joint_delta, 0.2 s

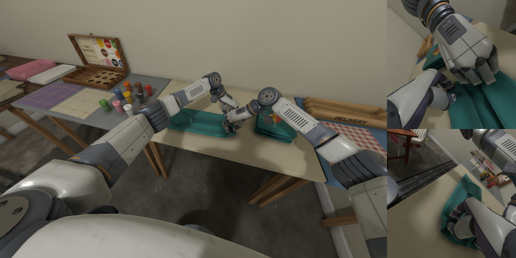R joints 69 26 -69 75 99 -74 -56, 580 -47 30, 0 0 -100, -13 99 0, 0, tips 15 44 122, 19 59 125, 4 58 125, -12 53 122, -28 55 109. L joints 74 6 -65 41 95 -68 -57, 683 -23 30, 1 -6 -100, -13 99 -6, 1, tips 16 -42 122, 21 -59 125, 5 -58 125, -12 -53 122, -27 -55 109. Torso joints 603. Base. Camera 125 21 513, 64 18 -74, 27 -96 0

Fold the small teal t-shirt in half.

R519494494506490484527500t503524487i500482493m501493497r500501500l500499500 L504506509507507489497499t503474487i499517493m500509496r500500500l500500500
